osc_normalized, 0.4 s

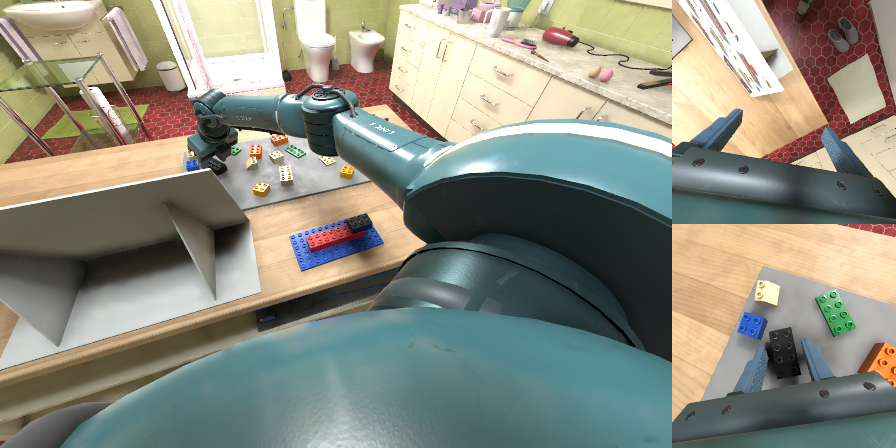R 736 -273 33, 51 5 -86, 9 -100 0, 48. L 611 239 317, 0 0 -100, -25 97 0, 110. Base. Head -48 49. Camera 81 -58 462, 44 -48 -76, -74 -67 0

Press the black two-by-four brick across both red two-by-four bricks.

[0.002, 0.000, -0.015, 0.000, 0.000, 0.000, 0.14, 0.000, 0.000, 0.000, 0.000, 0.000, 0.000, -1.00, 0.000, 0.000, 0.000, 0.000, 0.000]
